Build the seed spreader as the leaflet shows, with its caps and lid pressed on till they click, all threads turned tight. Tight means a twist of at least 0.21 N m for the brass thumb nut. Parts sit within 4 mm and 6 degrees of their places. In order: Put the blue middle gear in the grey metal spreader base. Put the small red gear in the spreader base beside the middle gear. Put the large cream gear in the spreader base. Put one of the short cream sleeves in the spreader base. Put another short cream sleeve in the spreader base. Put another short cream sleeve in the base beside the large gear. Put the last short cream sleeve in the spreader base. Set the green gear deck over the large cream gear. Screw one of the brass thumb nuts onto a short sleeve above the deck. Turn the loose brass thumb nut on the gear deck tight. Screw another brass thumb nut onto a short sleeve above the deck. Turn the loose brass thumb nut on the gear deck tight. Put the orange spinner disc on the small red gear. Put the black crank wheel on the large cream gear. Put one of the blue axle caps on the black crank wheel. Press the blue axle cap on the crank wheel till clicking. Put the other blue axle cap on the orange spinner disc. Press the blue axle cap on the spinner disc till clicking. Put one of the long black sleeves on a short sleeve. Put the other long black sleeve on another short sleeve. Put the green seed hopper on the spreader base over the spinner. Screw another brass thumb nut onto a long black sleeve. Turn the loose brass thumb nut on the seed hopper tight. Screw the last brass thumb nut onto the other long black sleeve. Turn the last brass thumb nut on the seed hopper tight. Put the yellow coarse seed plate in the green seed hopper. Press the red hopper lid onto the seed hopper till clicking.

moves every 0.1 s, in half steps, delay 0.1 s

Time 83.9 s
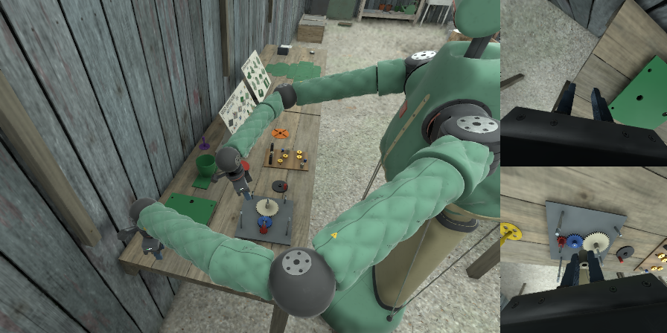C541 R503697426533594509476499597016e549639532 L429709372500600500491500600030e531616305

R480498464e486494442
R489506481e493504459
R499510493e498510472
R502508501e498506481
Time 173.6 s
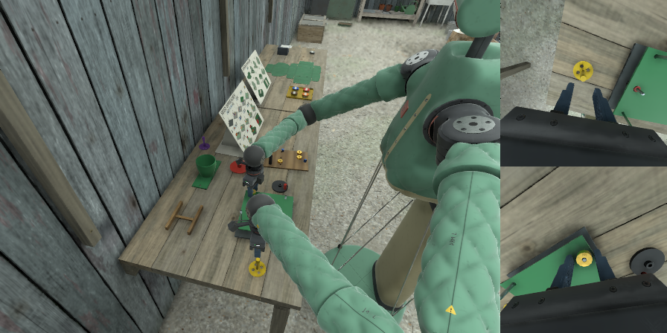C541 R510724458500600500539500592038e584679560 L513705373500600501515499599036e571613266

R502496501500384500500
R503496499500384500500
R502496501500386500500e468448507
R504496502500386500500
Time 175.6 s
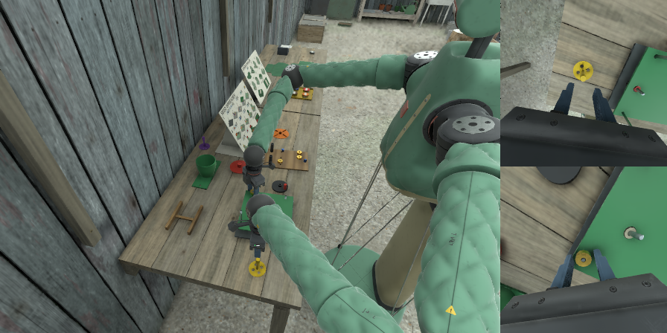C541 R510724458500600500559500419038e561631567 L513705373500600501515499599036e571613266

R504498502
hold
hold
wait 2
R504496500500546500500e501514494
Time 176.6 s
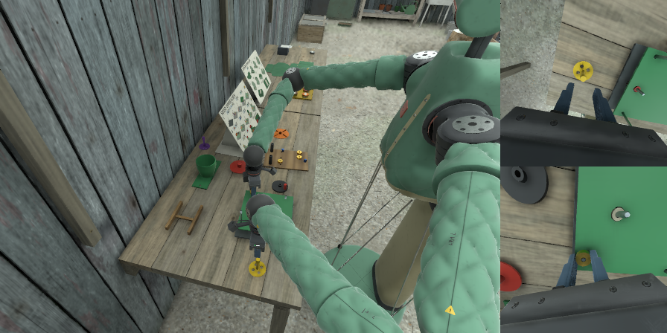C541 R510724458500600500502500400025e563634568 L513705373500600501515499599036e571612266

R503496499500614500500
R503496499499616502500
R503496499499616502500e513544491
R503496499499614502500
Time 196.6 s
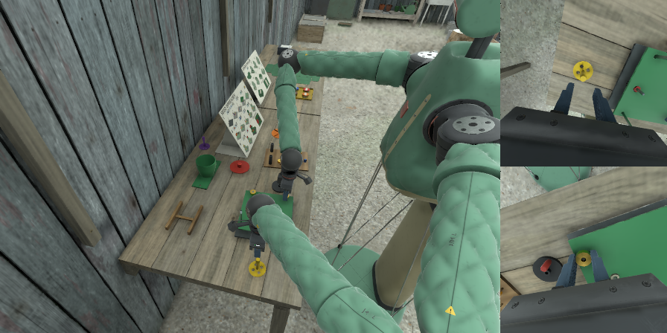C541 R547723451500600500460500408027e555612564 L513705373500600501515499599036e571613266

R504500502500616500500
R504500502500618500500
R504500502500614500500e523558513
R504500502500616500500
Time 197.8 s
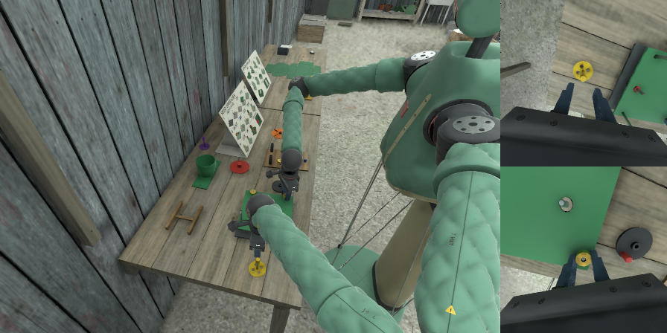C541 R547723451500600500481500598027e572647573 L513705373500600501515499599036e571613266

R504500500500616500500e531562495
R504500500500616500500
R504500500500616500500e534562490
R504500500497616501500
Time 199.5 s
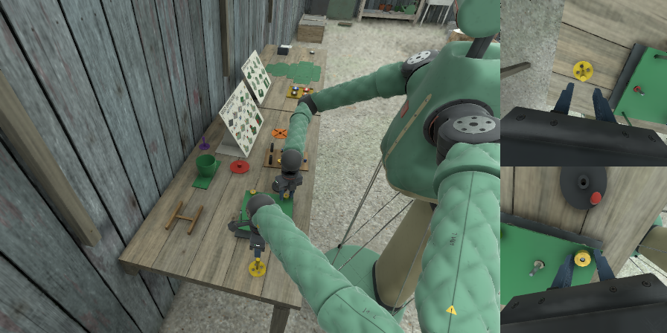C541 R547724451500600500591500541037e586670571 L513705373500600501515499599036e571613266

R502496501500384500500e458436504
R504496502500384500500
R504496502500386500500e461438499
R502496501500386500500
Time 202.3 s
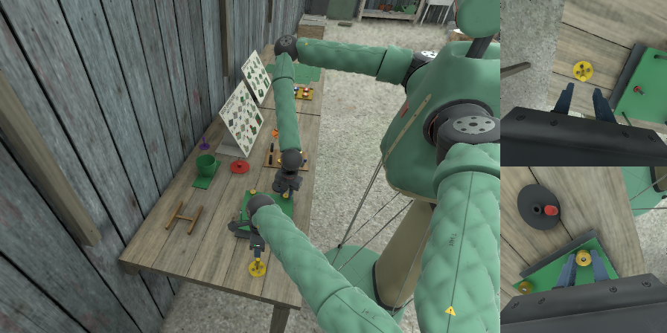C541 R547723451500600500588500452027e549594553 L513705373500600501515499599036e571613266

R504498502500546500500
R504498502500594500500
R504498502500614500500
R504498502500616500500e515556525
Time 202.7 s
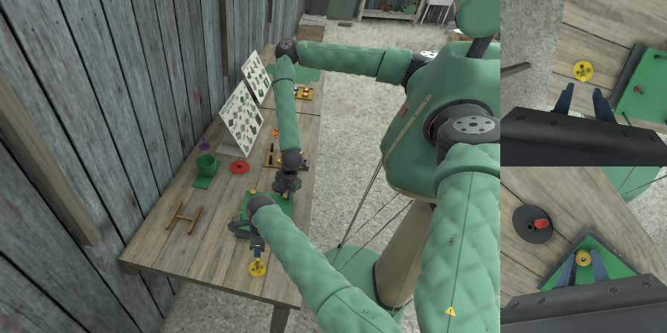C541 R547723451500600500560500420027e550598556 L513705373500600501515499599036e571613266

R504498500500616500500
R504498500500614500500
R504498500500616500500e518558522
R504498500500614500500
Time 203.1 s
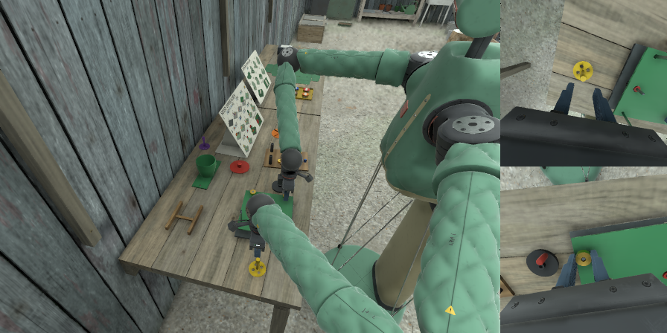C541 R547723451500600500480500402027e554609563 L513704373500600501515499599036e571613266

R504498500497616501500e520554518
R504498500497616501500
R504498500500616500500
R504498500500616500500
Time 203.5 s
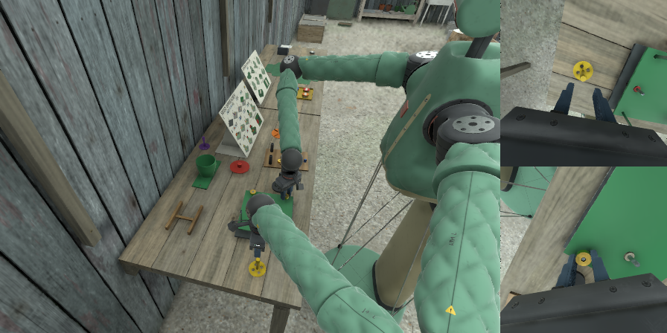C541 R547723451500600500414500449027e559620567 L513705373500600501515499599036e571612266

R504498500498616499500e524558514
R504498500498618499500
R504498500498616499500
R504498500500614500500e526560506
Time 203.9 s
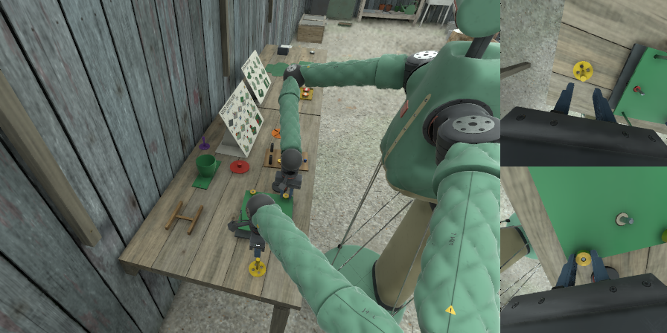C541 R547723451500600500405500531027e564632571 L513705373500600501515499599036e571612266

R504498500500618500500
R504498500500614500500e527558504
R504498500499614502500
R504498500499614502500e530560501
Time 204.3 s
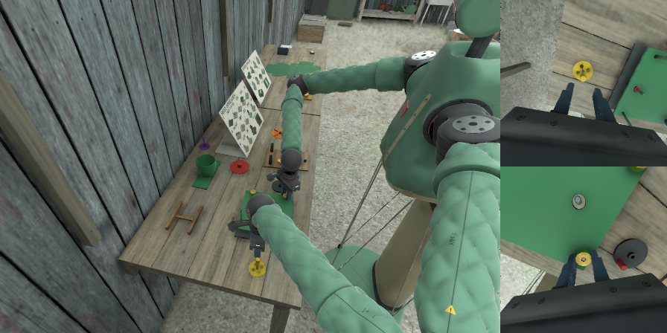C541 R547723451500600501460500592027e570644573 L513705373500600501515499599036e571612266

R504498500498614499500
R504498500498614499500e531560495
R504498500498616499500
R504498500498616499500e536562490
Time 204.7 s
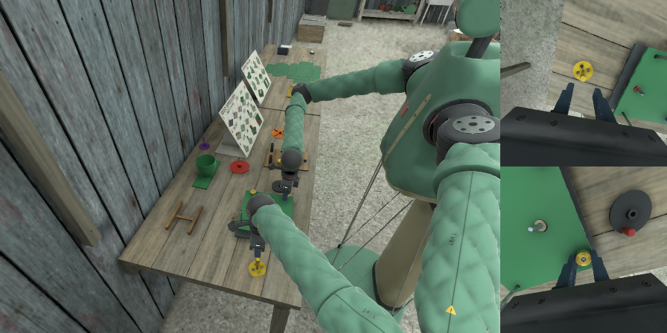C541 R547723451500600501542500591026e577656573 L513705373500600501515499599036e571613266

R504498500500614500500
R504498500499606502500e534558485
R504498500497570501500
R504498500498526499500
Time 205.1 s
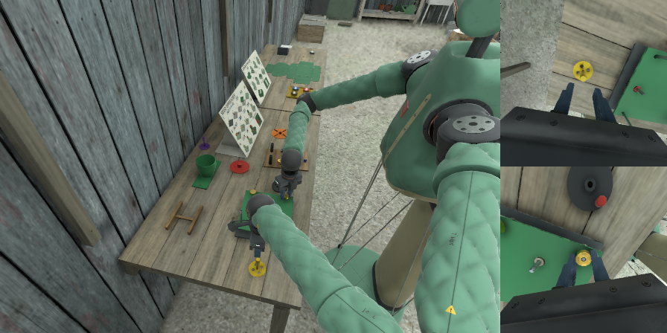C541 R547723451500600501594500535026e585669571 L513705373500600501515499599036e571613266

hold
hold
R504498500500500500512
hold
hold
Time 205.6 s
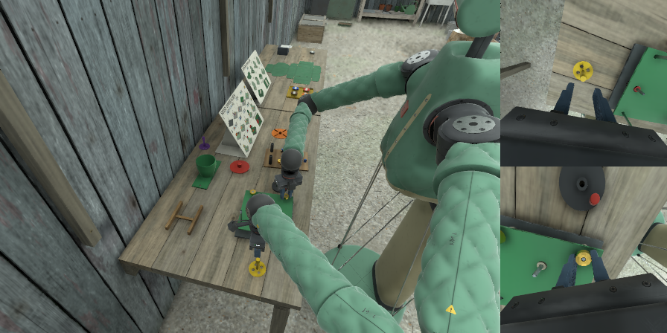C541 R547723451500600500595500530026e586671571 L513705373500600501515499599036e571613266

hold
R502498501500492500500
R502498501500452500500
R502498501500410500500e464450505
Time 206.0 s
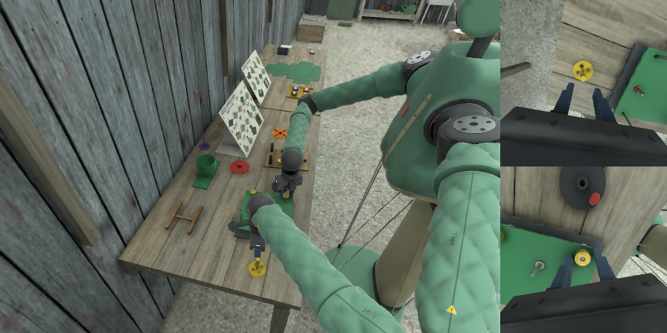C541 R547724451500600500593500536038e586671571 L513705373500600501515499599036e571613266

R501498503500390500500
R501496503500386500500e458436504
R502496501500384500500
R502496501498384499500e461438499
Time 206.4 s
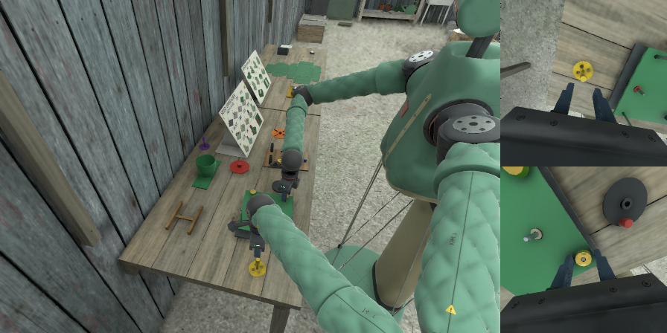C541 R547724451499600500539500592038e579659573 L513705373500600501515499599036e571613266

R504498502498386499500
R504496502500384500500
R504496502500384500500e464442487
R502496501500386500500
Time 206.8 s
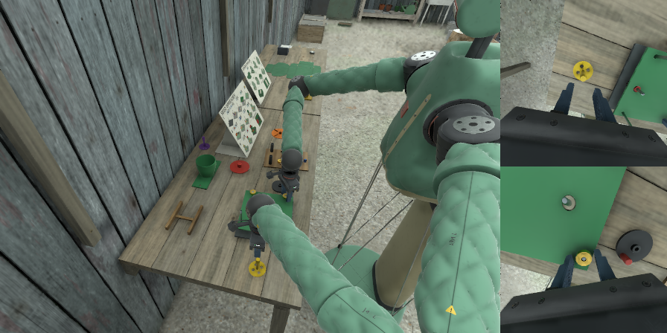C541 R547724451500600500457500590038e572647573 L513705373500600501515499599036e571613266

R502496501500384500500
R504498502500384500500e467442482
R502496501500384500500
R502496501500386500500
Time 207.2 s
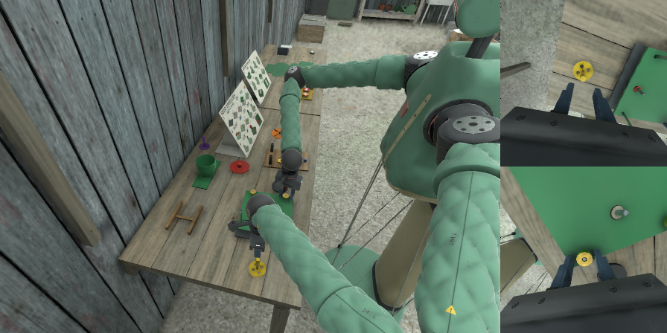C541 R547724451500600500404500527038e565634572 L513705373500600501515499599036e571613266

R502498501500386500500e471446477
R502496501500388500500
R502496501500384500500
R504498502500384500500
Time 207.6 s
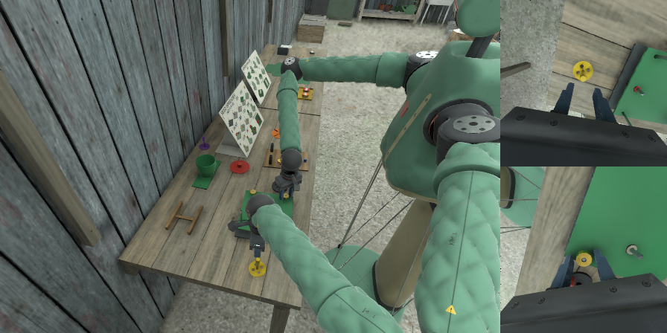C541 R547724451500600500416500446038e560622568 L513705373500600501515499599036e571612266

R502498501500388500500e475450473
R502496501500384500500
R502496501500384500500
R504498502499384502500e479450470
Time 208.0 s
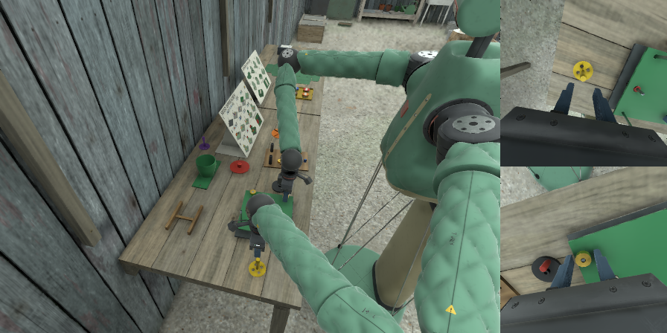C541 R547724451500600500484500401038e555611563 L513705373500600501515499599036e571612266

R504498502500386500500
R501496503500384500500
R502496501500386500500
R504496502500392500462
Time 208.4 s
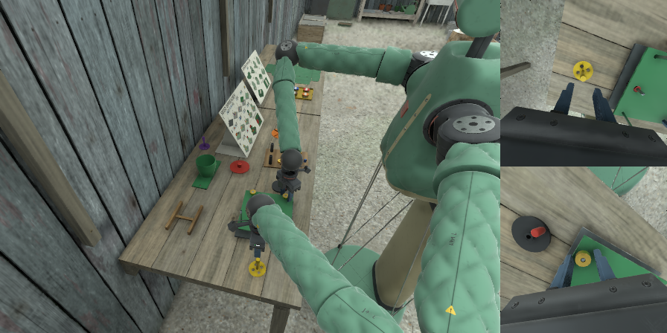C541 R547724451500600500563500422038e551600557 L513705373500600501515499599036e571612266

R504496502500430500500
hold
R502498501
hold
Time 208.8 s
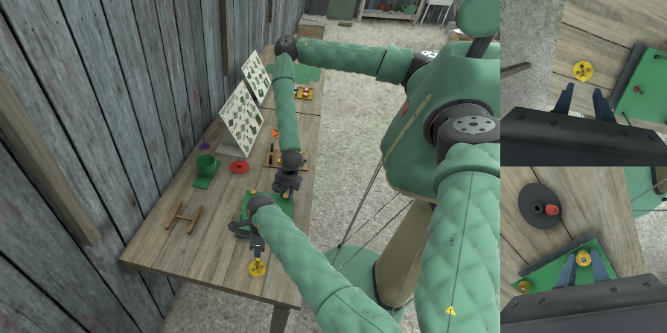C541 R547723451500600500589500454027e549594553 L513705373500600501515499599036e571612266

hold
hold
hold
R504498500500546500500e502520510
R504498500500594500500
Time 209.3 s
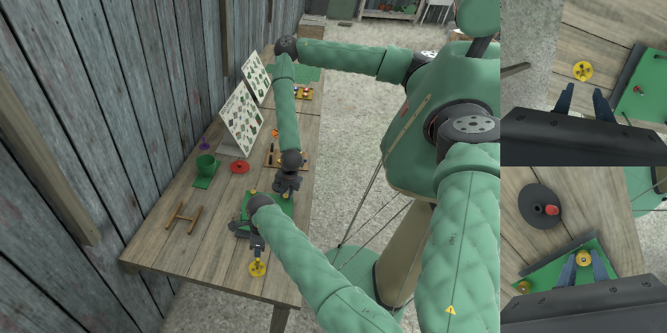C541 R547723451500600500589500454026e549594553 L513705373500600501515499599036e571612266

R504498500498614499500
R504498500498616499500e516554527
R504498500500618500500
R504498500500618500500
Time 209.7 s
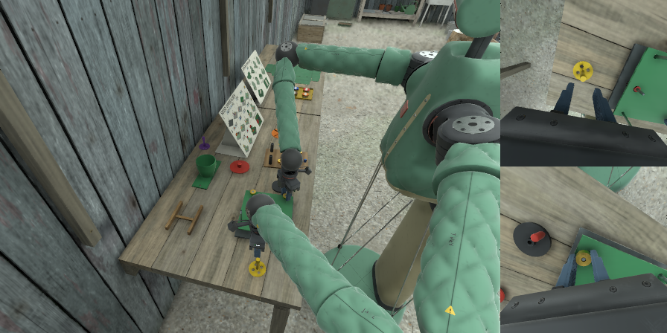C541 R547723451500600500535500406026e552603559 L513704373500600501515499599036e571612266

R504498500499618502500
R504498500500616500500e519560520
R504498500498618499500
R504498500498614499500e522558519
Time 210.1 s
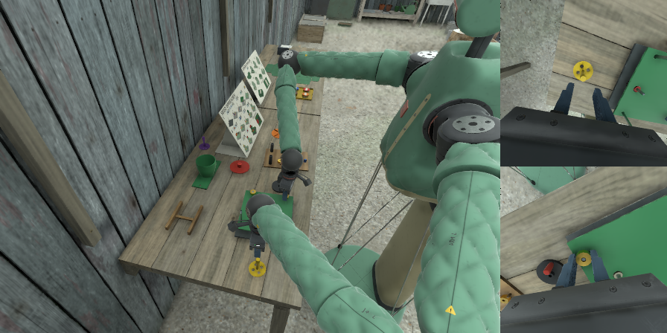C541 R547723451500600501452501412026e556614564 L513705373500600501515499599036e571612266

R504498500500616500500
R504498500500618500500e522556515
R504498500497618501500
R504498500497616501500
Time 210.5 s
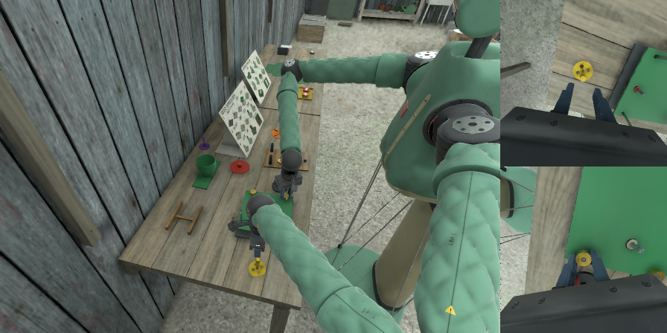C541 R547723451500600501403500478026e561625569 L513705373500600501515499599036e571613266

R504498500500618500500e526562510
R504500500500618500500
R504500500498618499500e527560504
R504500500498618499500
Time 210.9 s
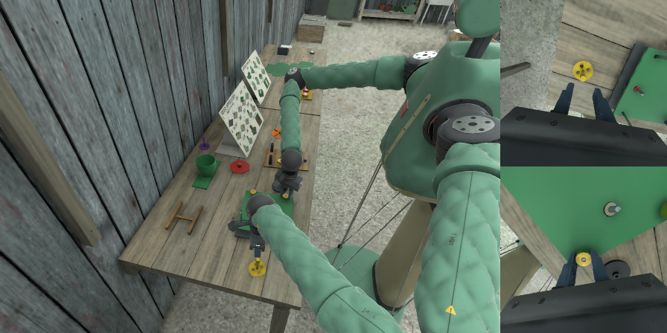C541 R547724451500600500418499557026e567637572 L513704373500600501515499599036e571613266

R504500500498618499500
R504498500498616499500e531562499
R504498500498618499500
R504498500500616500500
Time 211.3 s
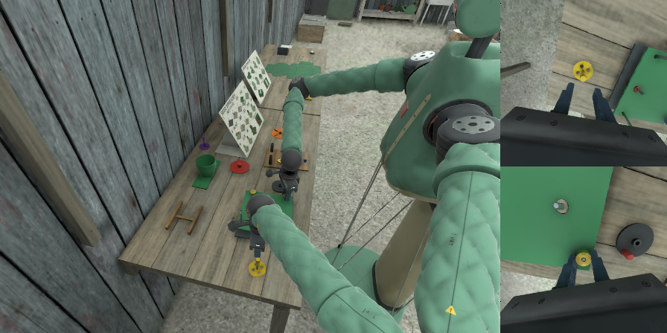C541 R547724451500600500489500599026e573650573 L513705373500600501515499599036e571613266

R504498500500616500500e534562494
R504500500497616501500
R504500500497614501500e536560489
R504500500498608499500
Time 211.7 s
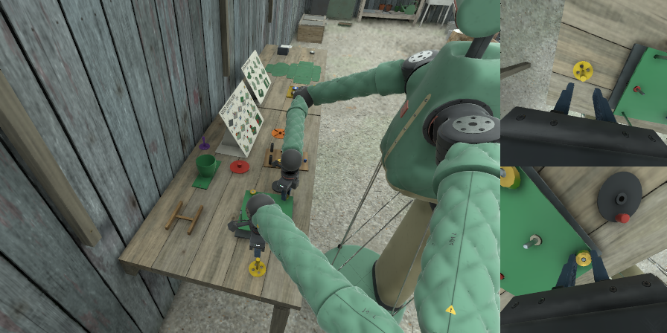C541 R547724452500600501567500574026e581663572 L513704373500600501515499599036e571613266

R504500500500570500500
R504500500500530500500
hold
hold
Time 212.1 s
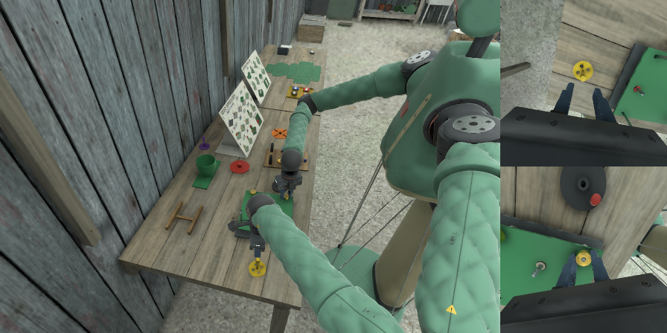C541 R547724452500600501595500531026e586671571 L513704373500600501515499599036e571612266

R504500500498500499512
hold
hold
hold
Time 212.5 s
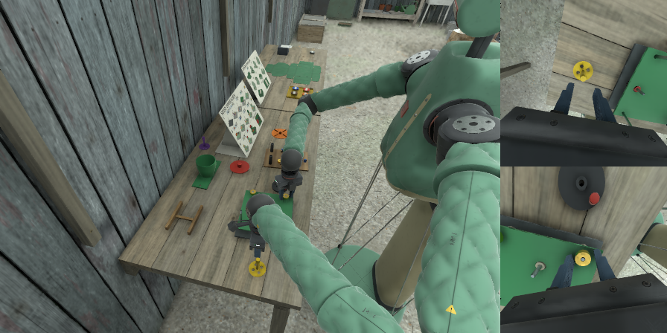C541 R547724451500600500595500531038e587671571 L513705373500600501515499599036e571613266

R501496503500492500500
R501496503500454500500e477470502
R502498501499412502500
R502498501499388502500e457438506
